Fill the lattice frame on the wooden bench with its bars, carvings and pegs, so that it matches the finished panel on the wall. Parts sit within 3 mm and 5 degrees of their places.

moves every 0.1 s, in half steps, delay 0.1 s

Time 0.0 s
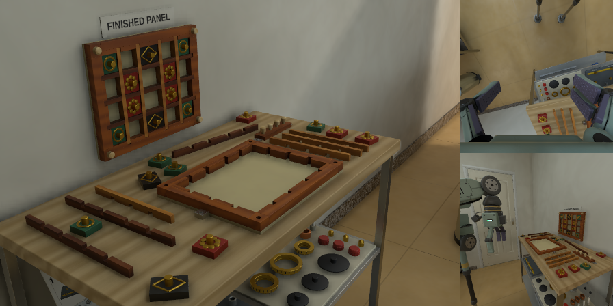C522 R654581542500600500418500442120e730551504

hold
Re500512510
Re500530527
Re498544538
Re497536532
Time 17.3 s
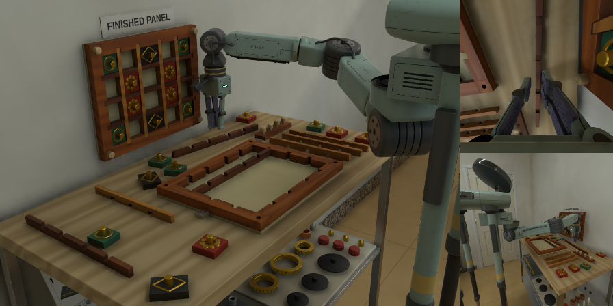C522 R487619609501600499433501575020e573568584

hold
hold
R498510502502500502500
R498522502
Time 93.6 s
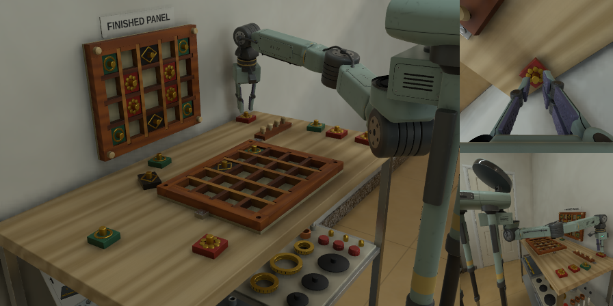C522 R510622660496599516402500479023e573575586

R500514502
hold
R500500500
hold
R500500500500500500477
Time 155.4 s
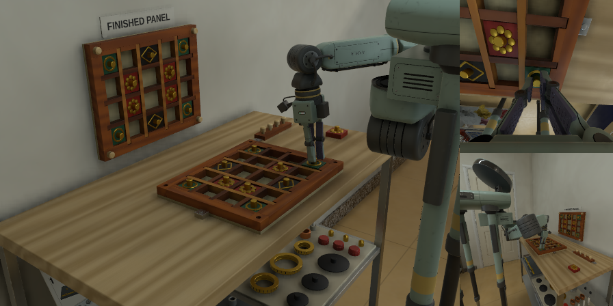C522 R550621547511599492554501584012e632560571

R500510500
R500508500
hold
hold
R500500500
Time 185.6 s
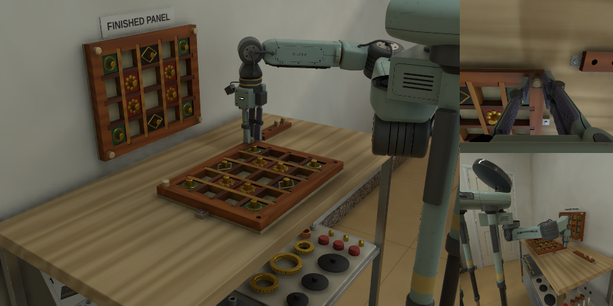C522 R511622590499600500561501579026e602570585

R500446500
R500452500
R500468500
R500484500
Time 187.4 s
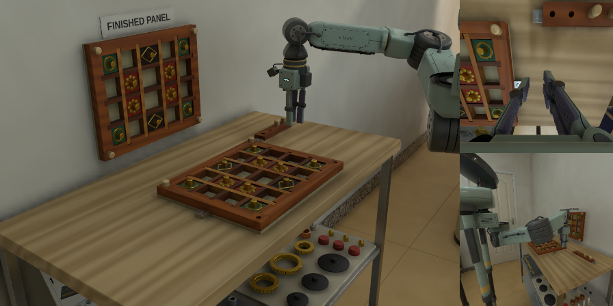C522 R544611592499600500561501579026e632564586

hold
hold
hold
hold
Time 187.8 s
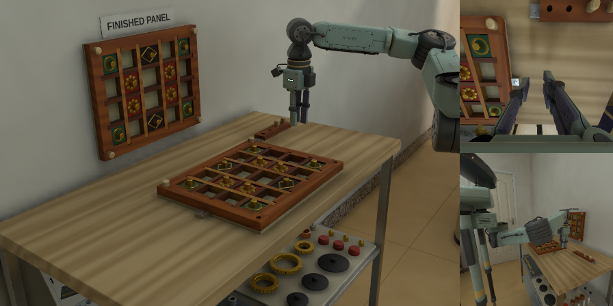C522 R545611592499600500561501579026e635564586

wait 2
R500500510500500500503
R499500522
R497500542
R492500564
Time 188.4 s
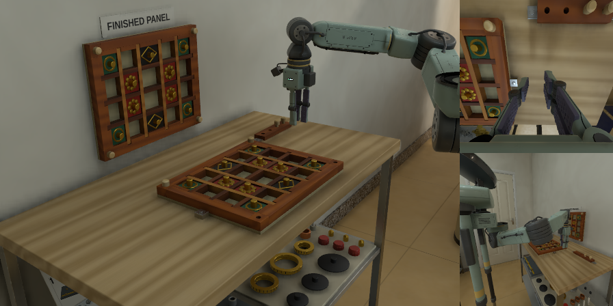C522 R545611594499600500561501579029e635564586

R492500584
R491500596
R491500605
R489500604
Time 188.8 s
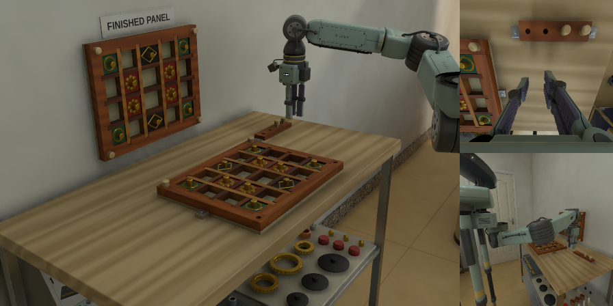C522 R544611610499600499561501579029e630566587

R491506607502502498500
R490514600
R492526584
R494536566
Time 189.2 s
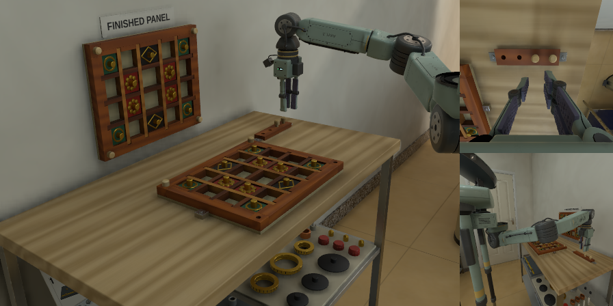C522 R542612631500600499562501579029e619567588

R497534542
R497524524
R498510510
R500504502
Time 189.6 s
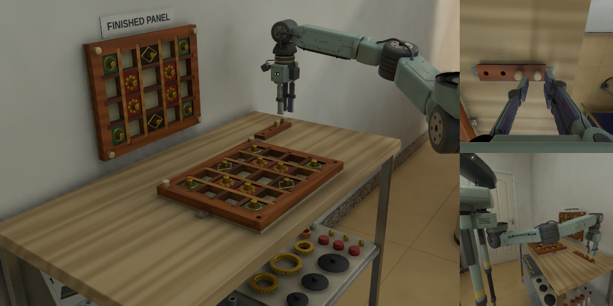C522 R541618641500600499561501579029e613571588

hold
hold
R500512500
R498524500
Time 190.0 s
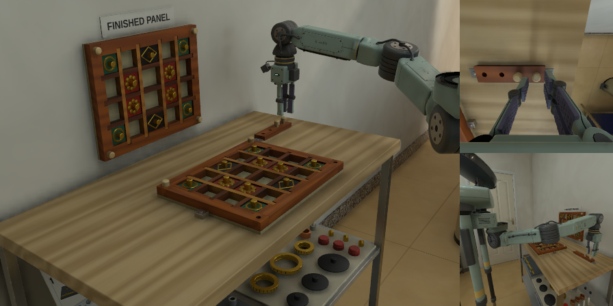C522 R541619641500600500561500579029e613571588

R498530500
R500524500
R500514500
hold
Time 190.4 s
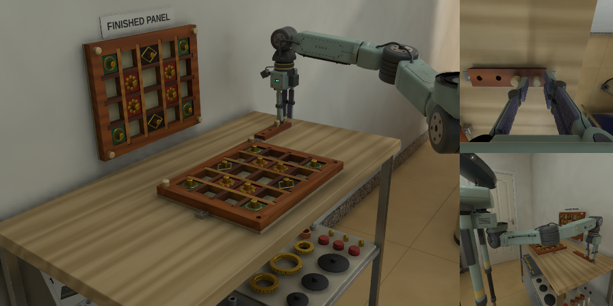C522 R540624641500600500561500579029e613573589

hold
R500500500500500500471
hold
hold
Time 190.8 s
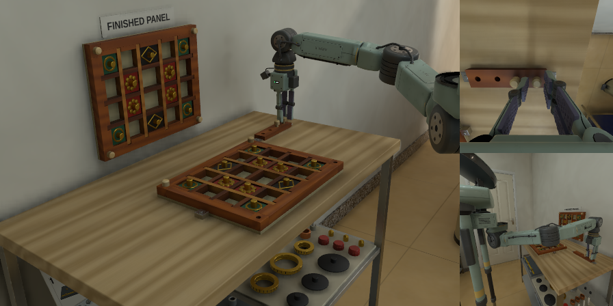C522 R540625641500600500561500579026e614574589

hold
hold
hold
hold
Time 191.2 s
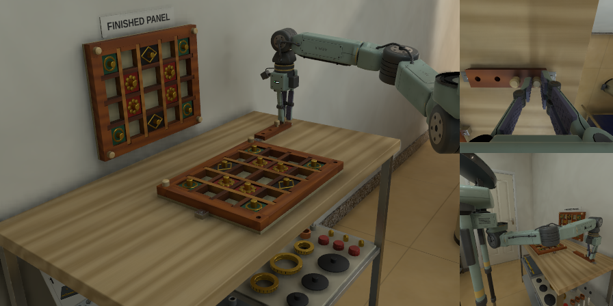C522 R540625641500600500561500579016e614574589

hold
hold
hold
R500488500
R500474500
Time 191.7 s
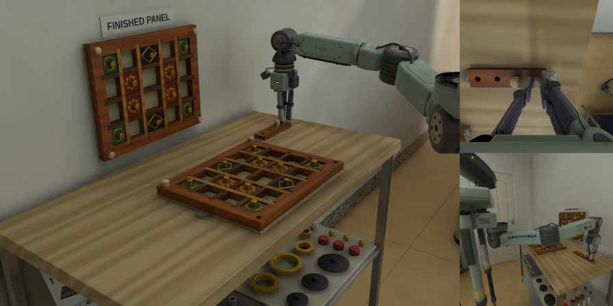C522 R540624641500600500561500579016e614574589

R501450496
R503438488
R508444471
R515464450
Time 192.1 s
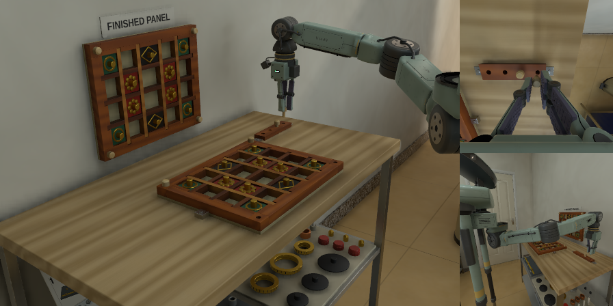C522 R541614640499600501561500579016e613569588

R521482425
R525492407
R528500393
R528502390
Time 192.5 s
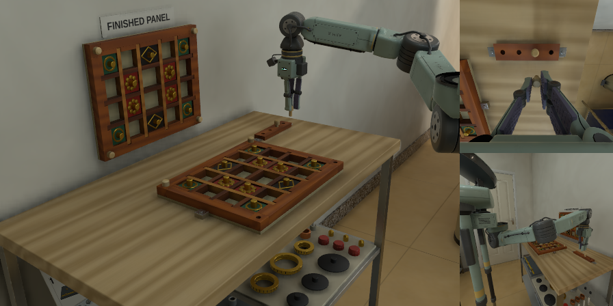C522 R545611624499600502561499579016e625566587

R528502390
R526500389
R527500387e543500491
R528500391
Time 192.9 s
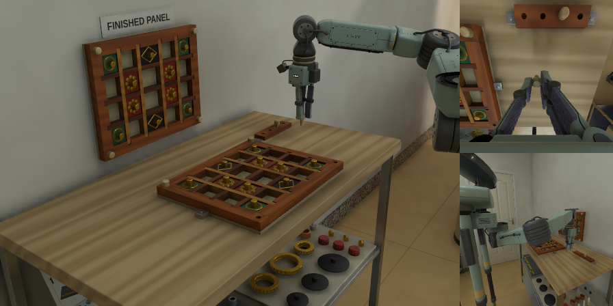C522 R551611601499600502561499579016e638564585

R529502388
R528500390
R528500390
R528500391
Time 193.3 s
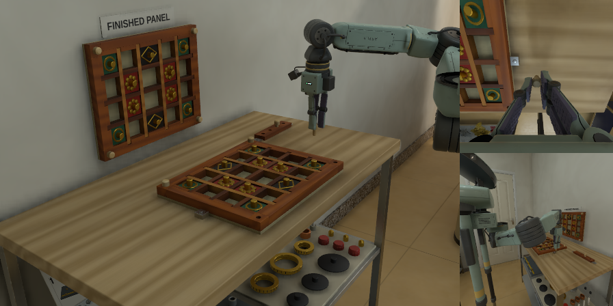C522 R557611579499600501561499579016e646563583

R526502391
R526504393
R523512407
R518520428
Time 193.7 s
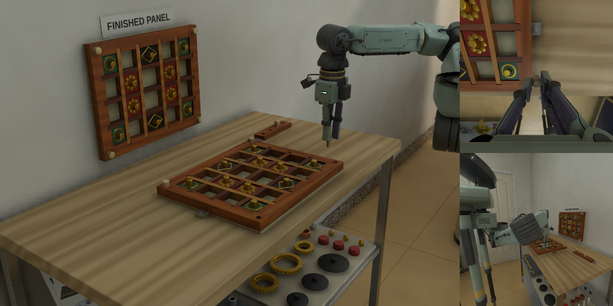C522 R563611557499600501561499579016e650560581

R512524454
R506522475
R503514488
hold
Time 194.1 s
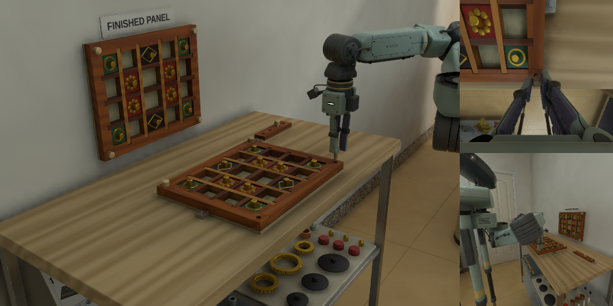C522 R565616548500600500561500579016e650559580

hold
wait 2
R500502502
R500504502502500502500
R500504500
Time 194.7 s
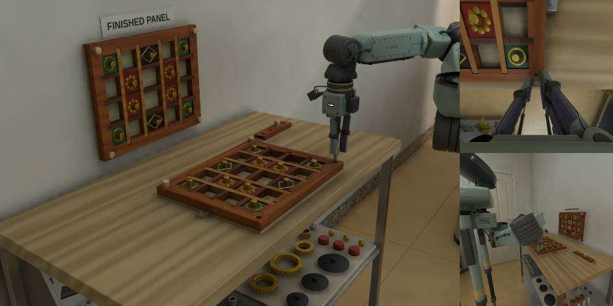C522 R565616548500600500561500579016e650560581

R500506498
R500510500
R500512500
R500512500
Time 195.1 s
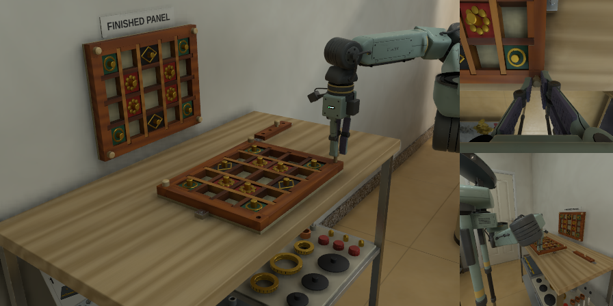C522 R565618548499600501561500579016e650560581

R500512500
R500512500
R500512500
R500512500
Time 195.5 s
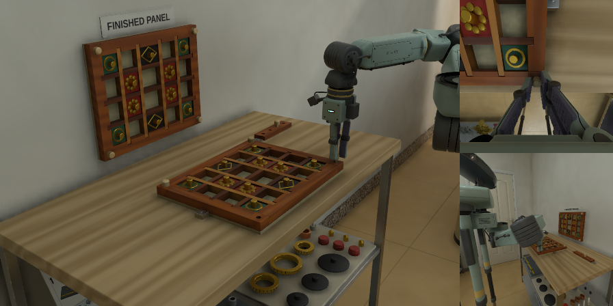C522 R565620548499600501561500579016e650561581

R500512500
R500508500
R500504500
hold
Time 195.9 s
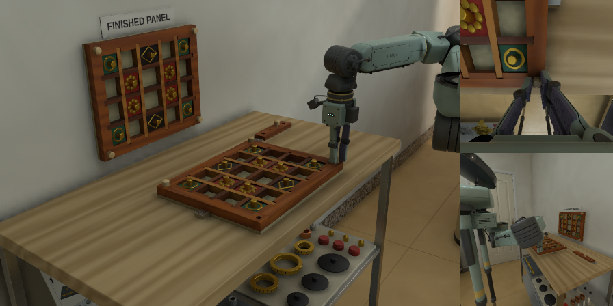C522 R565622548499600501561500579016e650562581

hold
R500500500500500500510
hold
hold
hold
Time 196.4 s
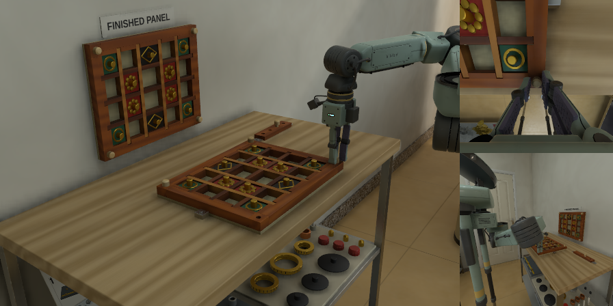C522 R565622548499600501561500579024e650562581

hold
hold
R500488500
R499476504
R494464517
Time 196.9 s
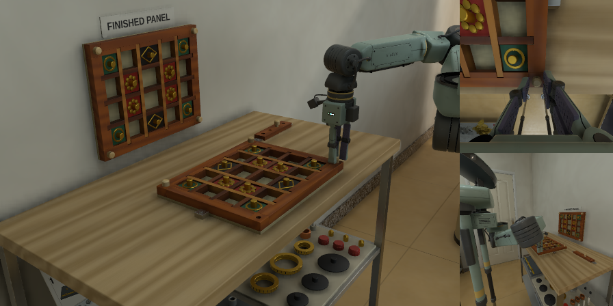C522 R565621548499600501561500579026e650562581

R486464534
R479476559
R473492578500500500503
R467498595
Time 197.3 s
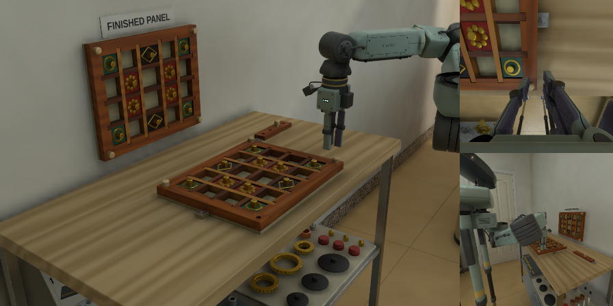C522 R562615557499600501561500579026e650560581

R464500601e477518513
R463500604e472518514
R462502606
R463500604500500500500
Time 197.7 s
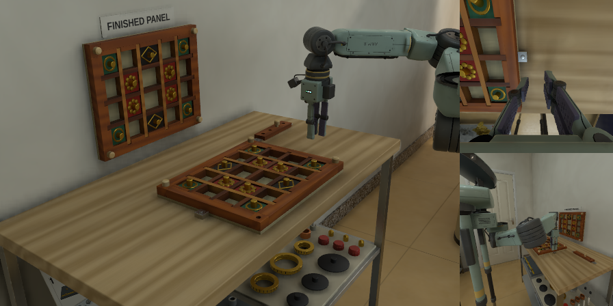C522 R554615578499600500561501579029e645564583

R463500602
R463500602
R462500608
R462502608
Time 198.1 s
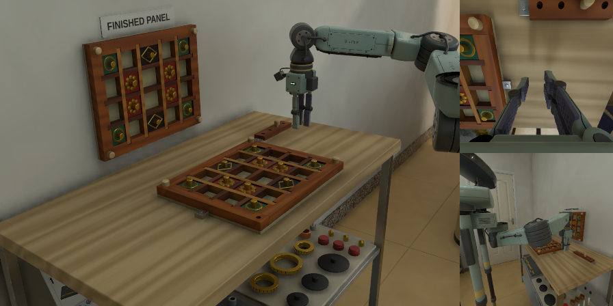C522 R547615599499600499561501579029e637566586

R463502604
R463500604502500498500
R464500599
R469506585
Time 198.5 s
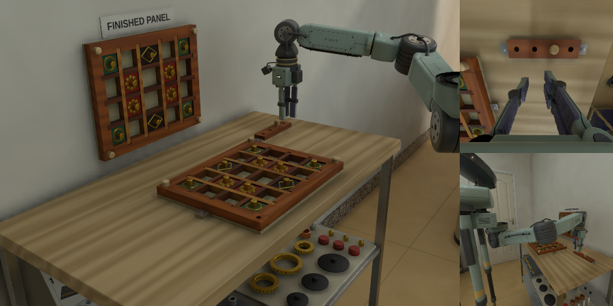C522 R539615621500600499561501579029e624567588

R475512566
R484516546
R491518525
R496514509
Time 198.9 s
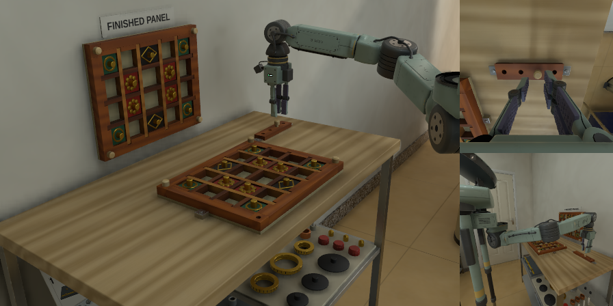C522 R535618633500600499561501579029e612569588

hold
hold
hold
R500512500
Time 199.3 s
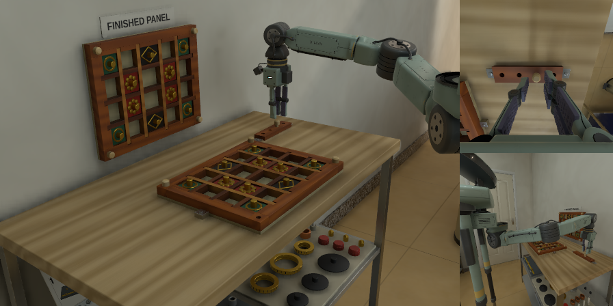C522 R534619633500600500561500579029e611570588

R500524500
R500530500
R500524500
R500514498
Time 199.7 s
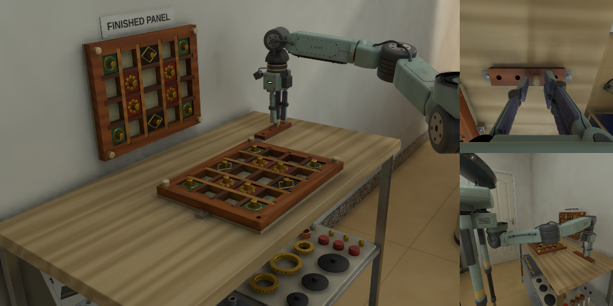C522 R534623633500600500561500579029e612572588

hold
R500500500502500500500
hold
R500500500500500500471
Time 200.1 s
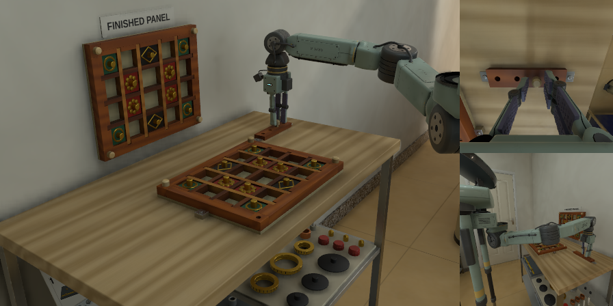C522 R534624633500600501561500579029e612573588

hold
hold
hold
hold
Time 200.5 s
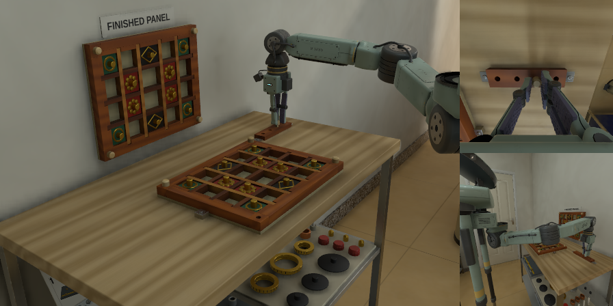C522 R534624633500600500561500579017e612573588

hold
hold
hold
hold
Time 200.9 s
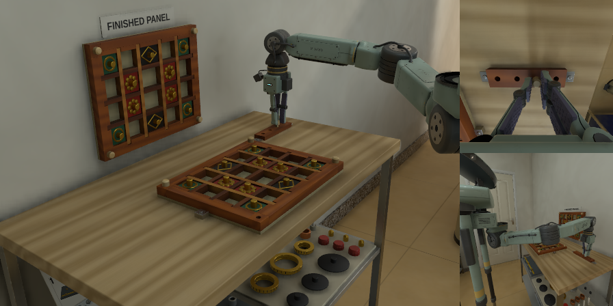C522 R534624633500600500561500579016e612573588

hold
R500488500
R500472500
R499450496
R496438489
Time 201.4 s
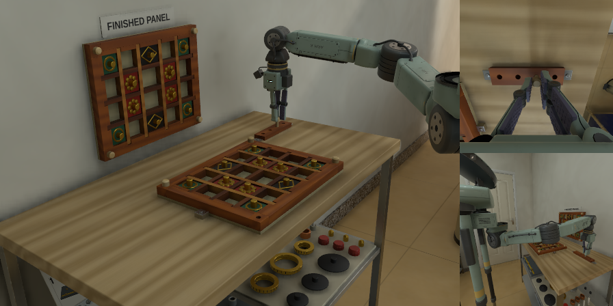C522 R534621633500600500561500579016e612571588

R494444470
R491464447
R489484420
R487494403
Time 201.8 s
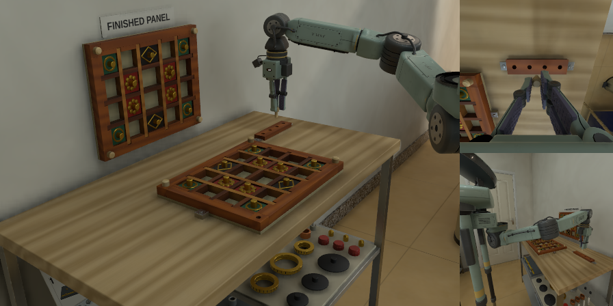C522 R533611625500600501561500579016e613566587

R482500394
R481500389
R481500389e506498499
R482500386
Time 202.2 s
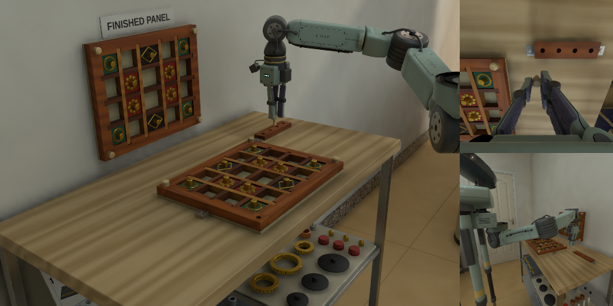C522 R530611603500600501561499579016e618563587

R482502387
R482500387
R482500387
R482500387
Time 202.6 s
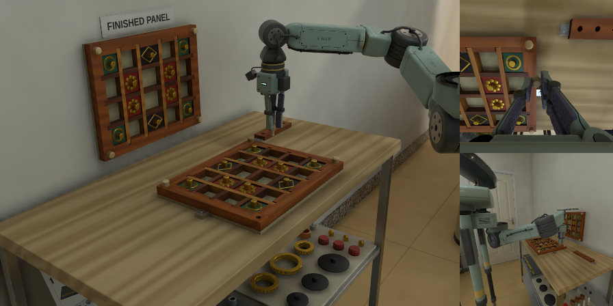C522 R526611580500600501561499579016e616562586

R482500387
R482500387
R481500389
R482500387
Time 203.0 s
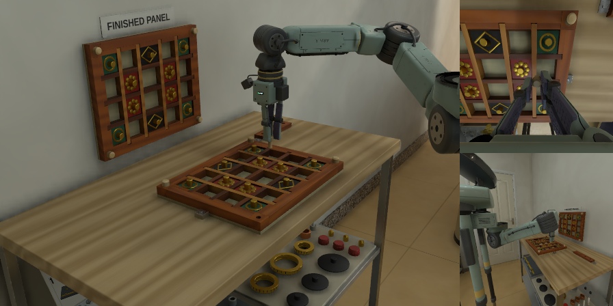C522 R523611557500600501561500579016e610558584

R482500387
R484500388e438494482
R483500390e427518486
R482500387e422518481
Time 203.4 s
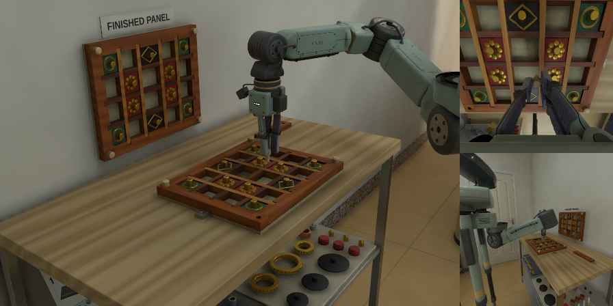C522 R519611533500600501561499579016e598555581

R480500387e421500468
R483500390e425486459
R484500388e424490455
R481500389e416514455
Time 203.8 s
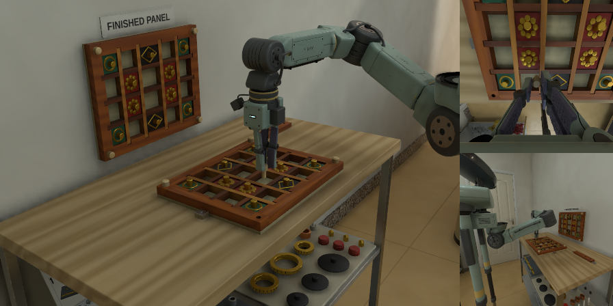C522 R516611510500600501561499579016e582556574

R481500391e415518451
R483502392e423504442
R486512407e438498445
R490520424e451504454
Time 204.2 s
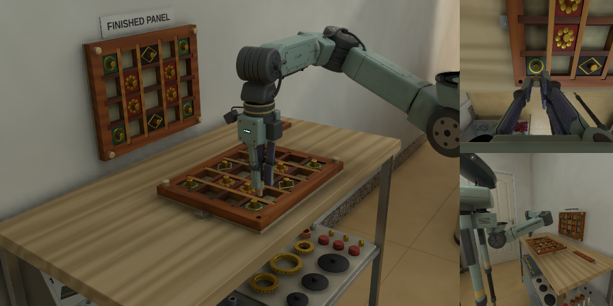C522 R512611488500600501561499579016e565557563

R492526451500500502500
R495522474
R498514491
hold
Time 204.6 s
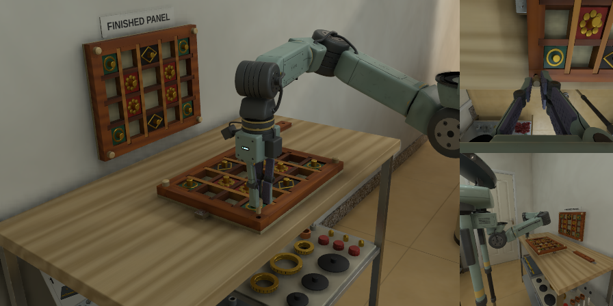C522 R511616479499600501561500579016e557558556

R500500500
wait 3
R500502500
R500504500
R500506498500500498500
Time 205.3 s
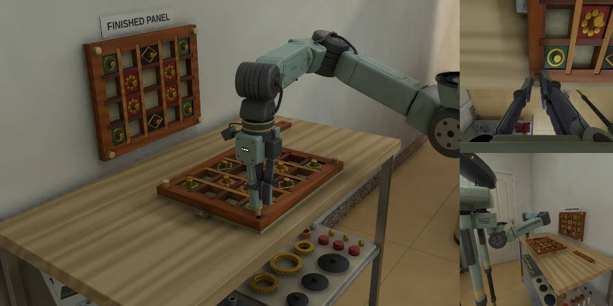C522 R511616479499600501561500579016e557558556

R500506498
R500508498
R500510500
R500512500
